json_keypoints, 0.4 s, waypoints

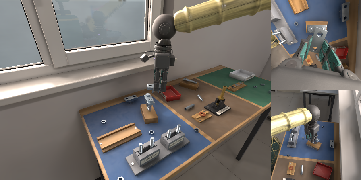R 700 -63 171, 0 0 -100, 89 -45 0, 32. Camera 238 228 465, 80 -31 -51, -36 -93 -1
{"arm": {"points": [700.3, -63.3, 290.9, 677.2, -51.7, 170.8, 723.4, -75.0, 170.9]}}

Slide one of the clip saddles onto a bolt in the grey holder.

{"arm": {"points": [580.4, -40.3, 287.9, 557.2, -39.9, 168.1, 601.0, -40.7, 167.6]}}
